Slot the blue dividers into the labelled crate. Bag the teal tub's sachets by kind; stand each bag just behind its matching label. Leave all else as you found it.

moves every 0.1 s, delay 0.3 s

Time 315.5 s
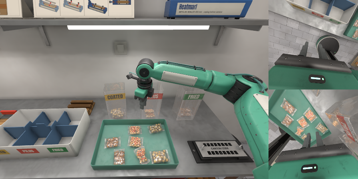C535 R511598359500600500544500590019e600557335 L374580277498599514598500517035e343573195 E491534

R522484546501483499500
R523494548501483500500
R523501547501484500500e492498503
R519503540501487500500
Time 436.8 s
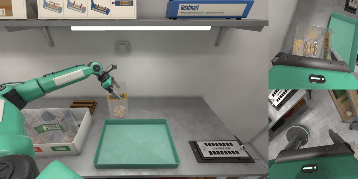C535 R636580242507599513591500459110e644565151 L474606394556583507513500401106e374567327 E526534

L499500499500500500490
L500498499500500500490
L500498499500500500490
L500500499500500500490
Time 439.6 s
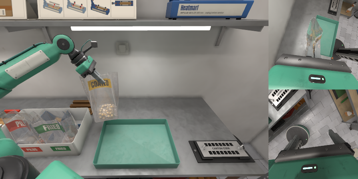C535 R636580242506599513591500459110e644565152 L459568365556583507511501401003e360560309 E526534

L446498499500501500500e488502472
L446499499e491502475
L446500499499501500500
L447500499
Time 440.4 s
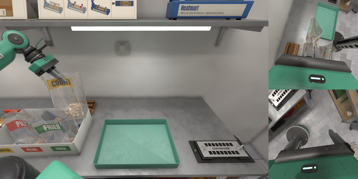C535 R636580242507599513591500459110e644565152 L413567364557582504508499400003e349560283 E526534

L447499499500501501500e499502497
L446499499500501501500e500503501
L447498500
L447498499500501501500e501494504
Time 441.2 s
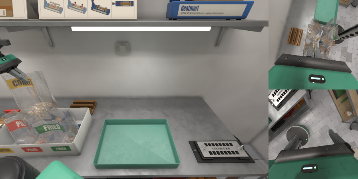C535 R636581243507599513591499459110e644565152 L367567364557582503505500400003e348560277 E526534

L455498484500501501500e503469497
L468497469e501464476
L485497455e498470456
L497497447e497481445
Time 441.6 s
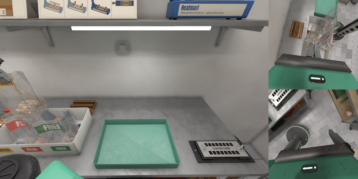C535 R636580242507599513591499459110e644565152 L346567363557582502504500400003e349550279 E526534

L502499447e499490445
L505500458e501495456
L506500470e502497468
L506500483
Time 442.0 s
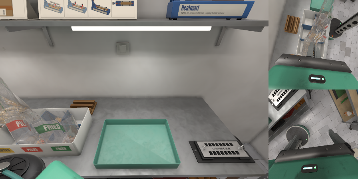C534 R636580242507599513591499459110e644565152 L337567346557582502504500400003e349538264 E526534

L504499491
L502499496
L501499498
hold
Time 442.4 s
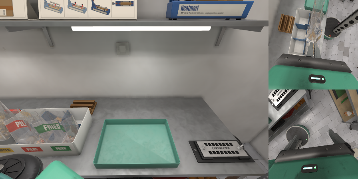C534 R636580243507599513591500459110e644565152 L339567333556583502504500400003e350537249 E526534

hold
hold
hold
L501498500
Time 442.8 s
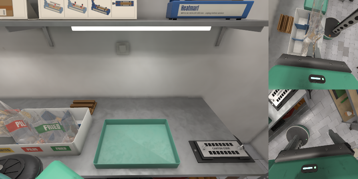C534 R636580243507599513591499459110e644565152 L340567332556583502504500400003e350537248 E526534

hold
hold
hold
hold
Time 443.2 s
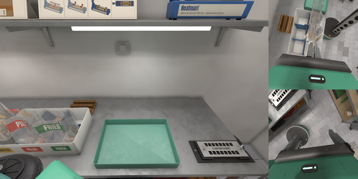C534 R636580243507599513591499459110e644565152 L340567332556583502504500400003e350537248 E526534

hold
hold
hold
hold
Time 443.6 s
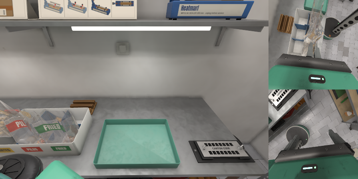C534 R636580243507599513591499459110e644565152 L340567332556583502504500400003e350536248 E526534

hold
hold
hold
hold
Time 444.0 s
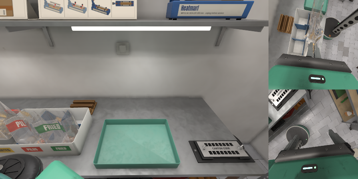C534 R636580243507599513591499459110e644565152 L340567332556583502504500400003e350536248 E526534

hold
hold
hold
L500507499
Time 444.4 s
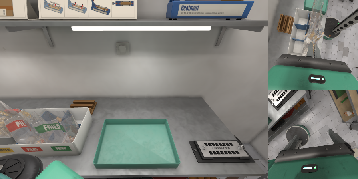C534 R636580243507599513591499459110e644565152 L340567332556583502504500400003e350536248 E526534

L501516499
L503521499
L503522499
L498522499
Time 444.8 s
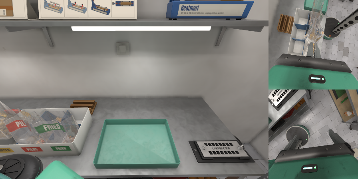C534 R636580243507599513591500459110e644565152 L340568332556583502504500400003e350537248 E526534

L494523499
L497527499e499505499
L502532499e499506497
L503534499e499508497
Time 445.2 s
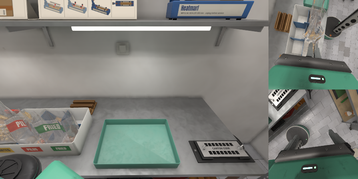C534 R636580243507599513591500459110e644565152 L340578332557582502504500400003e349540246 E526534

L501534499e499509498
L500532499e499507500
L500528499
L500521500
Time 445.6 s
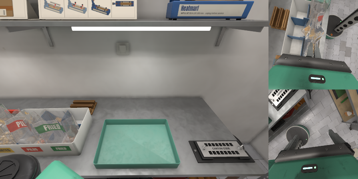C534 R636580243507599513591500459110e644565152 L340591332556582502504500400003e349544246 E526534

L500514500
L500507499
L500502499500500500540
L500499499500500500540
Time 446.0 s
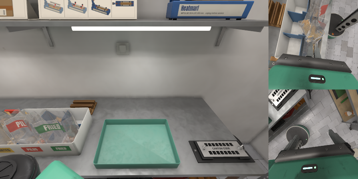C534 R636580243507599513591499459110e644565152 L340604332557582502504500400003e348547246 E526534

L500499499501500500540
L501499499501500500540
L501499499500500500540
L500499499500500500522
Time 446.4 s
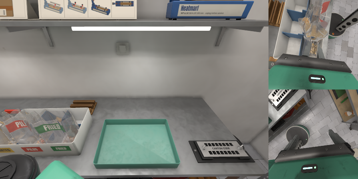C534 R636580243507599513591500459110e644565152 L340606332557582502504500400031e348547247 E526534

hold
hold
hold
hold
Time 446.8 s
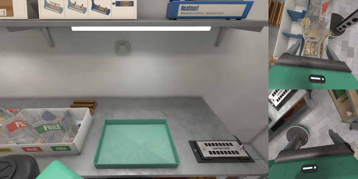C534 R636580243507599513591499459110e644565152 L340606332557582502504500400092e348547246 E526534

hold
hold
L500497499
L497485499
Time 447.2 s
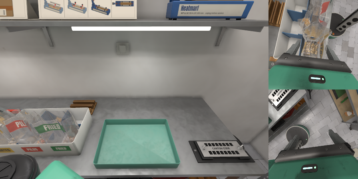C534 R636580243507599513591499459110e644565152 L340606332557582502504500400092e348547246 E526534

L494473499
L492467499
L492467499
L492467499
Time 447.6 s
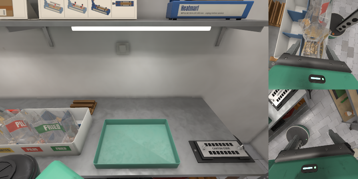C534 R636580243507599513591499459110e644565152 L339604332557582502504500400092e348547246 E526534

L493469499
L496480499
hold
hold
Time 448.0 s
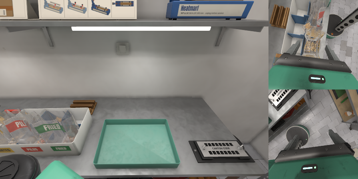C534 R636580243507599513591499459110e644565152 L336590332557582502504500400092e348544247 E526534

hold
hold
L483497487500495500518
L466494475500491500500
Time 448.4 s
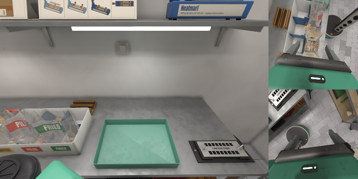C534 R636580243507599513591499459110e644565152 L335585331557582502504500400092e348543248 E526534

L458492468500489500500e502495488
L459493469500489500500
L459493470500488500500
L459494471500488500500
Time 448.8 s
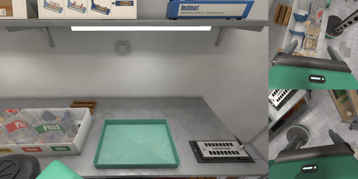C535 R636580243507599513591500459110e644565152 L327584326556582506510500401110e349543245 E526534

L459494471500489501500
L460493471500489501500e499498507
L465494473499490500500e499498512
L470495478499492500500e499500516
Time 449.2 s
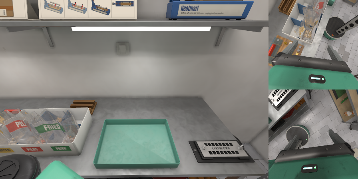C534 R636580243507599513591500459110e644565152 L310581314555582516527500404110e349542243 E526534

L481497486
L491498494500499501500
L498499498
hold
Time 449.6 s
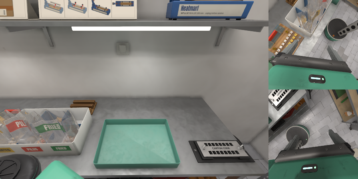C534 R636580243507599513591500459110e644565152 L294579302552582523541500409110e349542248 E526534

hold
hold
hold
hold
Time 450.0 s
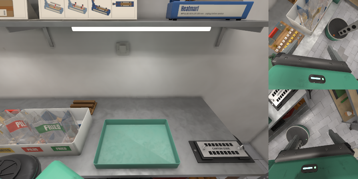C534 R636580243507599513591499459110e644565152 L292579300551582524542500409110e348543249 E526534

L500499500
hold
hold
hold
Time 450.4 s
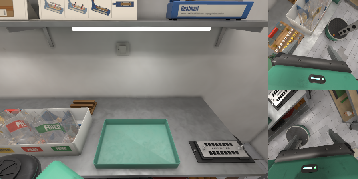C534 R636580243507599513591499459110e644565152 L292579301551583524542500409110e348543249 E526534

L501499500
hold
hold
hold
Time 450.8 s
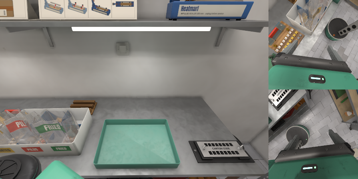C534 R636580243507599513591499459110e644565152 L292579301551583524542500409110e348543250 E526534

hold
hold
hold
hold
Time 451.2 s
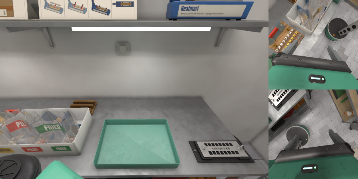C534 R636580243507599513591499459110e644565152 L292579301551583524542500409110e348543250 E526534

hold
hold
hold
hold
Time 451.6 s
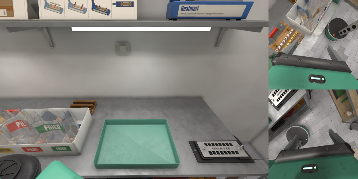C534 R636580243507599513591499459110e644565152 L292579301551583524542500409110e348543250 E526534

hold
hold
hold
hold
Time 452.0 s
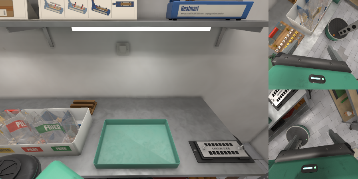C534 R636580243507599513591499459110e644565152 L292579301551583524542500409110e348543250 E526534

hold
hold
hold
hold
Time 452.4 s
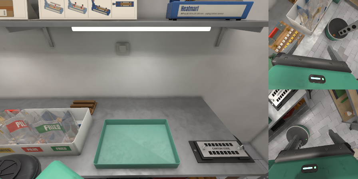C534 R636580243507599513591499459110e644565152 L292579301551583524542500409110e348543250 E526534

done
